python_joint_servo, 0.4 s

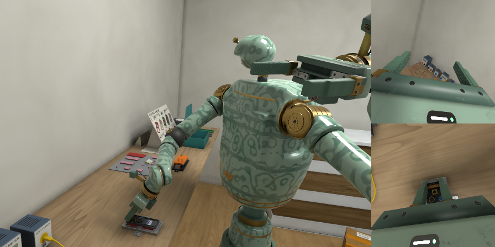R joints 57 4 -81 71 57 -109 -42, 526 -45 39, 44 -30 -85, -57 -82 0, 29. L joints 9 65 57 127 -132 86 -1, 394 482 594, 100 -3 -7, -2 -99 16, 110. Torso joints 394. Base. Camera 666 784 608, -37 -90 -24, -93 36 6
right.servo_j([0.996, 0.067, -1.410, 1.238, 0.987, -1.909, -0.732])
right.gripper.move(0.029)
left.servo_j([0.157, 1.141, 1.003, 2.211, -2.297, 1.494, -0.010])
left.gripper.move(0.110)
torso.move(0.394)
base.move(0.000, 0.000, 0.000)

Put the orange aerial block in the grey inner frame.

right.servo_j([0.996, 0.062, -1.408, 1.230, 0.989, -1.913, -0.725])
right.gripper.move(0.044)
